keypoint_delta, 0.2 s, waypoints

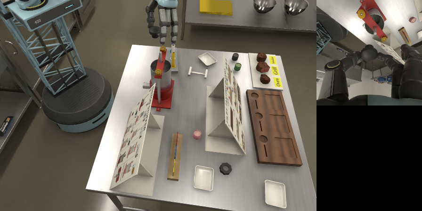R -26 590 843, -27 94 -19, 56 0 -83, 42, tips 0 -34 175, 30 95 176, 0 32 178, -30 95 176. Base. Camera 1024, -2 81 59, 100 2 0

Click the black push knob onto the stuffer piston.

R518558490508499477502499508t500528490i500500500m500459482r500500500 B500500500
